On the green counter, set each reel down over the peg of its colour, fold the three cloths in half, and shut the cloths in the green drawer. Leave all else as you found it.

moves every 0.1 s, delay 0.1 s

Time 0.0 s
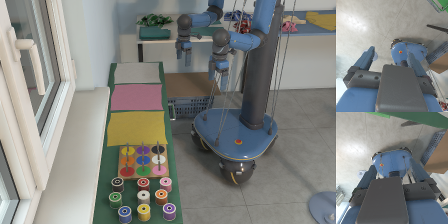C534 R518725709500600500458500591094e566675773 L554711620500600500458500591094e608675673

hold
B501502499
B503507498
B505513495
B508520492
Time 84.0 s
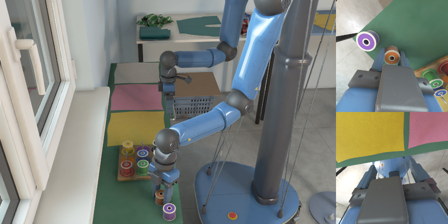C534 R497725594500600500494500600094e564675635 L490734464491599489426501567040e559673518

L499473502
L496468506
L493468510
L488477517
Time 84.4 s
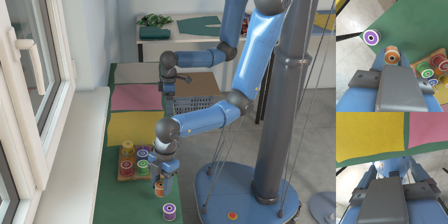C534 R497725594500600500494500600094e564675635 L488722466491599489426500567040e558673518

L483488524
L481495529
L480498531
L479500531
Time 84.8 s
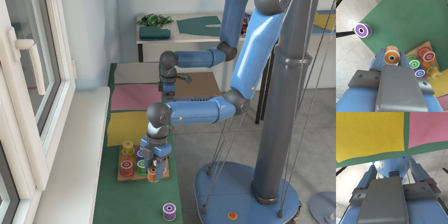C534 R497725594500600500494500600094e564675635 L481717477491599489426501567040e555672521

L478500531
L478500532
L479500532
L479500531
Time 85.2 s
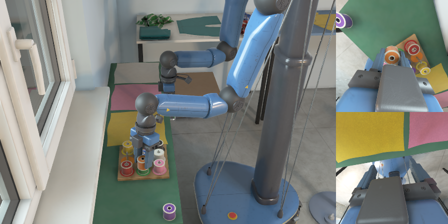C534 R497725594500600500494500600094e564675635 L472717489491599489425501567040e552672523

L479499531
L480500531
L480501530
L483503525
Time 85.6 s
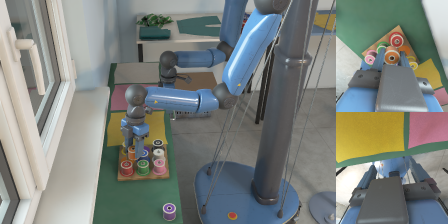C534 R497725594500600500494500600094e564675635 L463717503491599489425501567040e546670525

L487504519
L492504513
L495502508
L498501503
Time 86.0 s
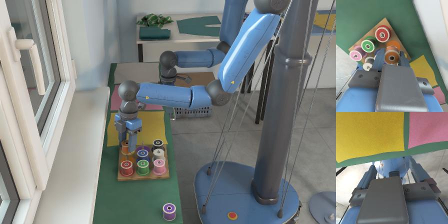C534 R496725594500600500494500600094e564675635 L457719512491599489426501567040e541668528

hold
hold
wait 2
L500501500
L501503501
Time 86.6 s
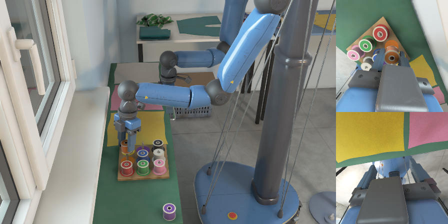C534 R497725594500600500494500600094e564675635 L456719513491599489426501567040e541668528

L501504501
L500505500
L500505500
L500505500
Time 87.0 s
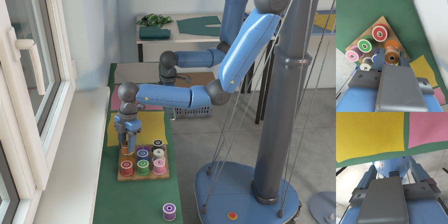C534 R497725594500600500494500600094e564675635 L457721513491599489426501567040e541668528

L500506500
L500505500
L500505500
L501505500
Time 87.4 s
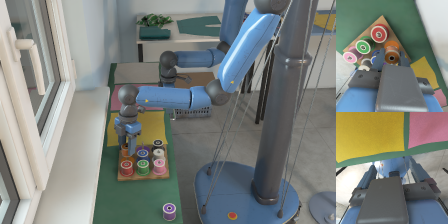C534 R497725594500600500494500600094e564675635 L456724513491599489426501567040e541668528

L500505500
L500505500
L500505500
L501505500
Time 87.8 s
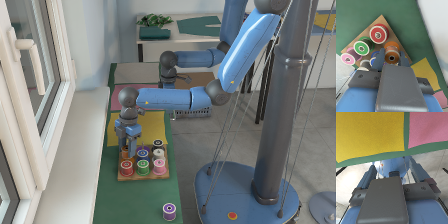C534 R497725594500600500494500600094e564675635 L456726513491599489426501567040e541668528

L500505500
L500505500
L500505500
L500505500
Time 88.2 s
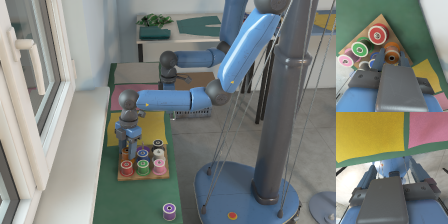C534 R497725594500600500494500600094e564675635 L456729513491599489426501567040e541668528

L500505500
L500505500
L500505500
L500505500
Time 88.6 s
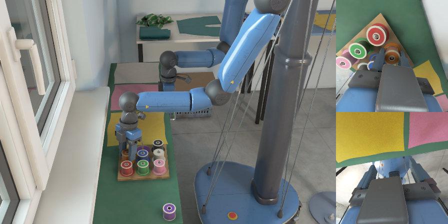C534 R497725594500600500494500600094e564675635 L456732513491599489426501567040e541668528

L500505500
hold
hold
L501502500500500500514
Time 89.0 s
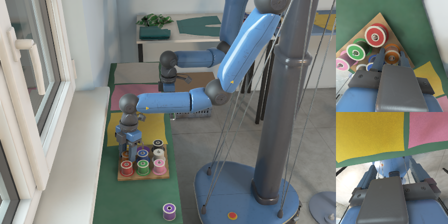C534 R497725594500600500494500600094e564675635 L456733513491599489426500567040e541668528

hold
hold
hold
hold
hold
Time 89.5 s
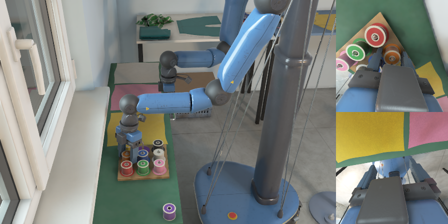C534 R497725594500600500494500600094e564676635 L457733513491599489426500567054e541668528

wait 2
L500493501
L500487500
L501480497
L504474493
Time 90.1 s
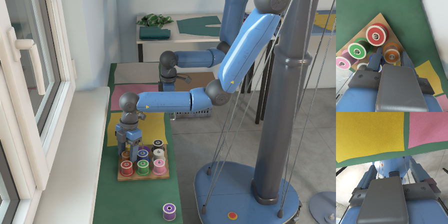C534 R497725594500600500494500600094e564675635 L456731513491599489426500567054e541668528

L509472486
L514476478
L518486471
L521496467
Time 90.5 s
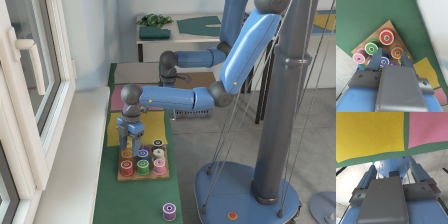C534 R497725594500600500494500600094e564675635 L460719507491599489426500567054e544669526

L521501465
L521502465
L521501465
L522501465
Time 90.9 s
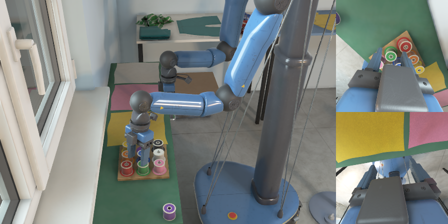C534 R497725594500600500494500600094e564675635 L471719490491599490426500567054e552672522

L521501465
L521502465
L522501465
L522501465
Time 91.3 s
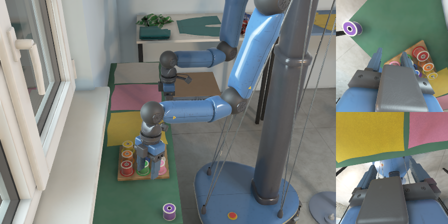C534 R497725594500600500494500600094e564675635 L479719476491599490426500567054e554672520

L521501465
L521501465
L521503466
L520506468
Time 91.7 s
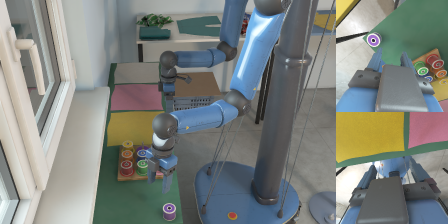C534 R497725594500600500494500600094e564675635 L490720459491599490426500567054e557672514

L514512477
L508518486
L505519492
L504517495
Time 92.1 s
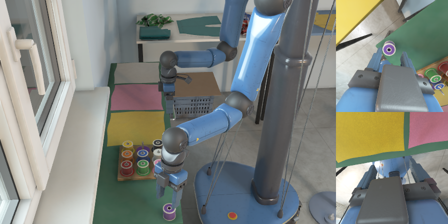C534 R497725594500600500494500600094e564675635 L495726450491599490426500567054e558671512

L502515497
L500514499
L500511500
L500509500
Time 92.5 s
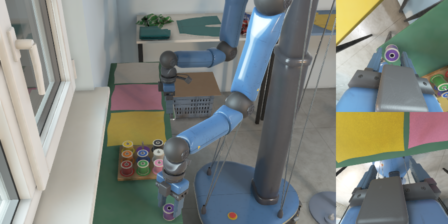C534 R497725594500600500494500600094e564675635 L496733449491599489426500567054e558671512

L500506500
L500503500
hold
hold
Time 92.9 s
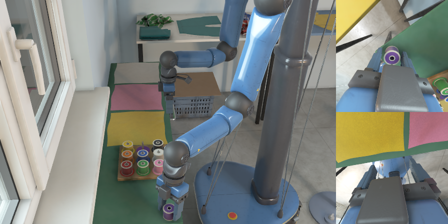C534 R497725594500600500494500600094e564675635 L496736449491599489426500567054e557671512

hold
L500500500500500500497
hold
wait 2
L500500500500500500497
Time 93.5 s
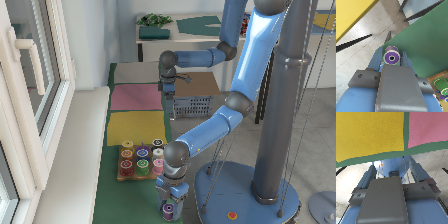C534 R497725594500600500494500600094e564675635 L496736449491599489426500567051e557671512

hold
L500499500500500500497
hold
L500500500500500500497
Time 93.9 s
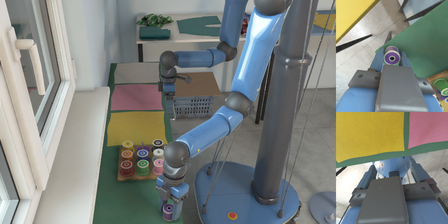C534 R497725594500600500494500600094e564675635 L496736449491599489426500567045e557671512

hold
L500500501500500500497
hold
L501499500500500500497
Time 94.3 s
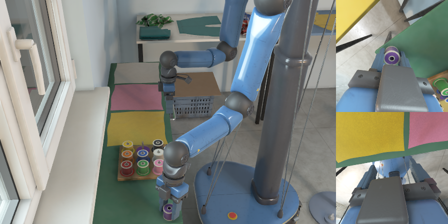C534 R497725594500600500494500600094e564675635 L496736449491599489426500567042e557671512

hold
hold
L500500500
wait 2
L500494500
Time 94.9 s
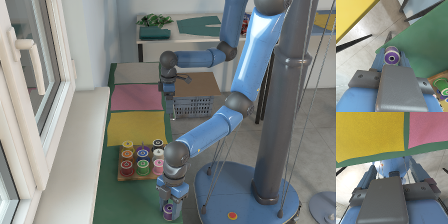C534 R497725594500600500494500600094e564675635 L496736449491599489426500567041e557671512

L500487501
L500479501
L499472503
L497467510
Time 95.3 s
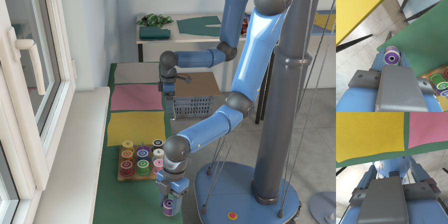C534 R497725594500600500494500600094e564675635 L496729449491599489426500567041e558671512

L495468517
L492479526
L489490533500500500500
L488496537
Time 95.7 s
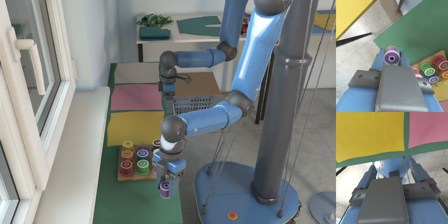C534 R497725594500600500494500600094e564675635 L493718458491599489426501567041e558672515

L488499539
L488500539
L487500539
L487500539
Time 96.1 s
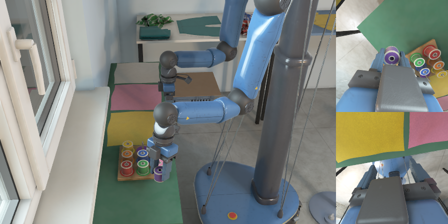C534 R497725594500600500494500600094e564675635 L487717477491599489425501567041e561674522

L488500539
L488500540
L488500540
L488500539
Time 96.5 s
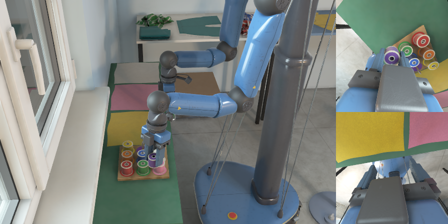C534 R497725594500600500494500600094e564675635 L482717493491599489425501567041e561674525

L487500538
L487499539
L488499539
L488501539
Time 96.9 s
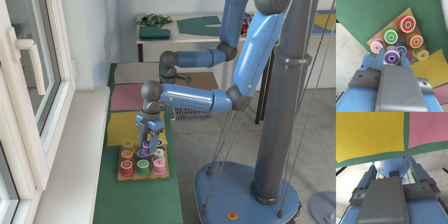C534 R497725594500600500494500600094e564675635 L476717510491599489425501567041e560674529

L488502537
L490503531
L492504524
L495504516
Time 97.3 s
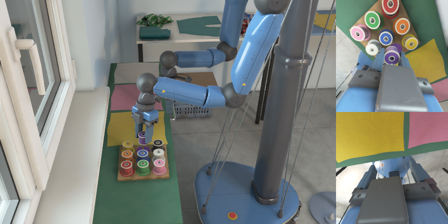C534 R497725594500600500494500600094e564675635 L472718525491599488425501567041e556673531

L497502510
L499501505
L500500501
hold
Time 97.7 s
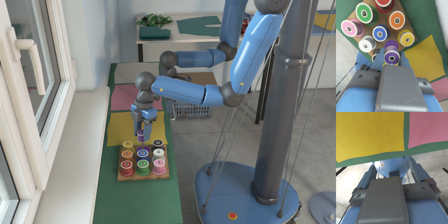C534 R497725594500600500494500600094e564675635 L470719529491599489425501567041e555673533

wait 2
L500501500
L500503500
L500505499
L500505499
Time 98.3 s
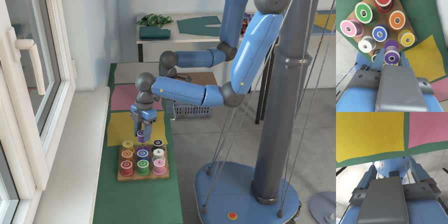C534 R497725594500600500494500600094e564675635 L470721529491599489426501567041e555673532

L500505500
L500505500
L500505500
L500505500
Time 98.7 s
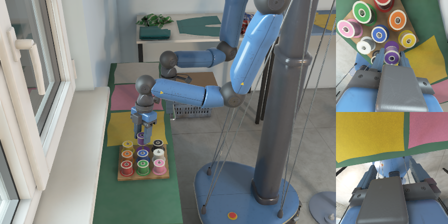C534 R497725594500600500494500600094e564675635 L470723529491599489426501567041e555673532

L500505500
L500505500
L501506500
L501506500
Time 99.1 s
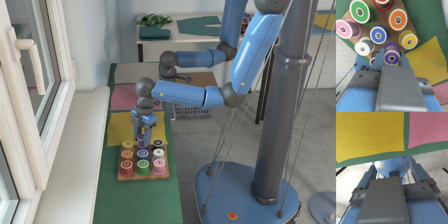C534 R497725594500600500494500600094e564675635 L470726529491599489426501567041e555673532

L500505500
L500505500
L500505500
L500505500
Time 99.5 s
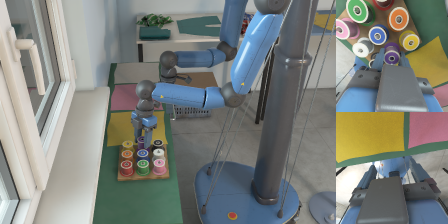C534 R497725594500600500494500600094e564675635 L470728529491599489426501567041e555673532

L500505500
L500505500
L500505500
L500505500
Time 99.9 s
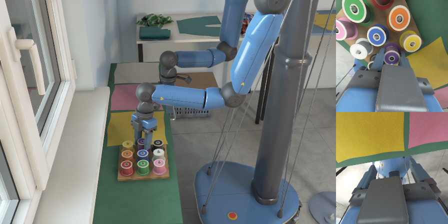C534 R497725594500600500494500600094e564675635 L470731529491599489426501567041e555673532

L500505500
L500505500
L501505500
hold
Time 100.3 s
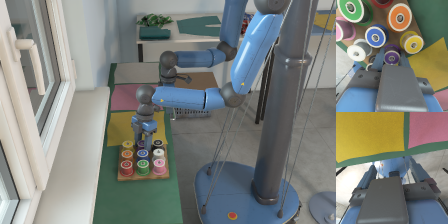C534 R497725594500600500494500600094e564675635 L470733529491599489426501567041e555673532

hold
L500502500500500500513
hold
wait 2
L500501500
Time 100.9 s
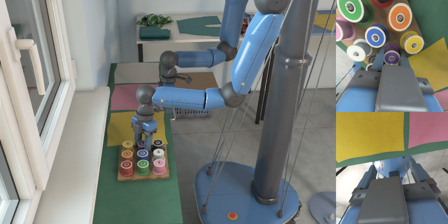C534 R497725594500600500494500600094e564675635 L470733529491599489426501567047e555673532

hold
hold
hold
R498500500500498500500 L500496500
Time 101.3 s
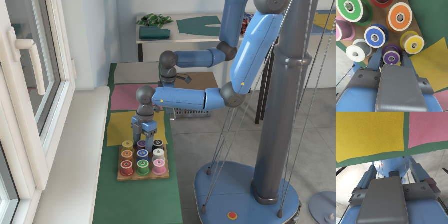C534 R497725594500600500494500600094e564676635 L470733529491599489426501567054e556673532

R496500500500495500496 L500492500
R494500500500492500500 L500486501
R492500501500489500492 L500481501
R489501501500486500500 L500479502501497499500
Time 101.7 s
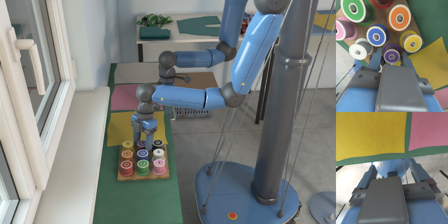C534 R495725594500600500487500599094e563675635 L470730529491599489426500567054e556673532

R488501501500485500488 L500479503501494499500
R488500500500485500500 L499481505502492499500
R488500500500485500497 L498485506502490498500
R488501501500484500500 L497491508502490498500
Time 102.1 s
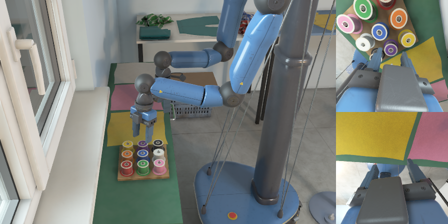C534 R490726594500600500465500594082e559675633 L470721530492599490421500561054e554673533

R487501501500484500496 L497497509502491499500
R488501501500485500500 L497500510502491499500
R488500501500485501496 L497501510502490499497
R488500501500484501500 L497502510501490500500
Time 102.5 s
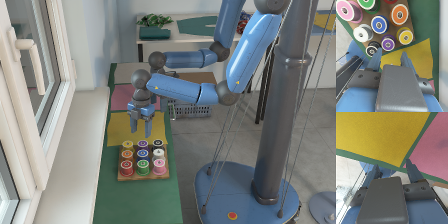C534 R484726594501600500444500583075e555674631 L469719534496600492412500548054e550672533

R488500500500484500496 L496502510501490500500
R488501500500485500500 L496502510502491499500
R488501501500485500497 L497502510502491499500
R487500501500484500500 L496502510502490500500
